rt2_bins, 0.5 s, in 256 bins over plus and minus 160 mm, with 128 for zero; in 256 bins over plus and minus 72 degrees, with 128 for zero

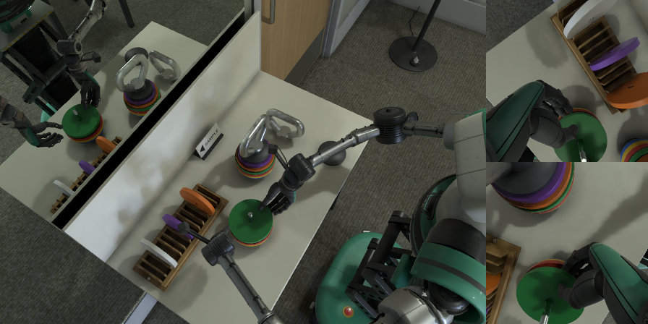R 508 146 93, 31 77 -56, -3 -57 -82, 17, tips 15 33 123, 22 65 124, 5 64 124, -12 62 121, -28 64 109. L 545 302 148, 17 -78 -61, -9 -63 77, 22, tips 15 -28 124, 21 -64 124, 4 -65 125, -13 -66 122, -28 -68 109. Base. Camera 264 560 1240, 29 -39 -87, -84 -55 -4

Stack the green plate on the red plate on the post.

0 121 106 129 128 128 128 213 128 127 128 128 127 129 129 128 129 128 131 129 128 130 128 190 107 161 178 117 140 194 128 128 128 128 128 128 128 128 128 128 128 128 128 128 128 128 128 128
